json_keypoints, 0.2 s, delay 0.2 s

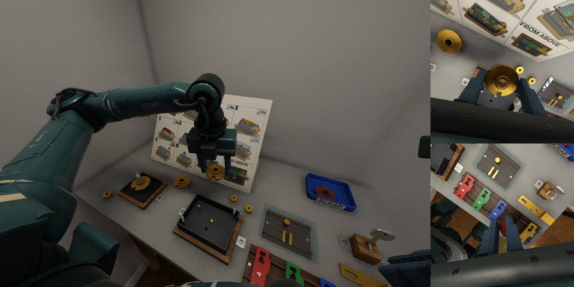R 253 -148 174, 14 15 -98, 74 -67 1, 12. L 373 153 118, 9 -5 -100, 21 -98 6, 55. Base. Head 24 34. Camera 110 36 400, 75 34 -57, 41 -91 0
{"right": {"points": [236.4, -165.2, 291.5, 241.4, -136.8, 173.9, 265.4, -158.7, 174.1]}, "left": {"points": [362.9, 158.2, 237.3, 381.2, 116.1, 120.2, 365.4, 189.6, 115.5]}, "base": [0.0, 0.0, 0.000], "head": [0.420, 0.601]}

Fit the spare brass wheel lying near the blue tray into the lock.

{"right": {"points": [236.1, -165.0, 291.3, 245.6, -140.8, 173.8, 260.7, -154.6, 173.9]}, "left": {"points": [331.1, 254.9, 237.0, 345.1, 216.5, 119.5, 336.7, 281.5, 115.6]}, "base": [0.0, 0.1, 0.000]}
